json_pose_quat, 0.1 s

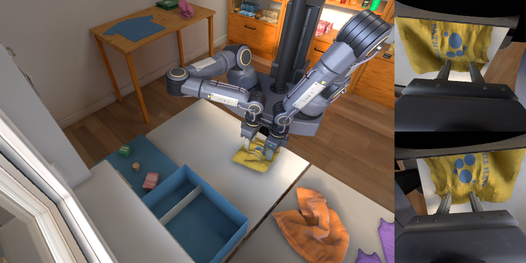R 311 5 24, 0 0 -100, 100 -7 0, 44. L 319 108 24, 0 0 -100, -100 7 0, 44. Base. Camera 977 216 814, -55 -41 -72, -54 84 -6
{"right": {"position": [0.311, 0.005, 0.024], "rotation": [0.000, -0.730, -0.683, -0.003], "gripper": 0.044}, "left": {"position": [0.319, 0.108, 0.024], "rotation": [0.001, 0.680, -0.733, -0.001], "gripper": 0.044}, "base": [0.000, 0.000, 0.000]}

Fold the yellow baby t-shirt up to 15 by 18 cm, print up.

{"right": {"position": [0.310, 0.005, 0.014]}, "left": {"position": [0.318, 0.107, 0.016], "rotation": [0.001, 0.681, -0.733, 0.000]}}
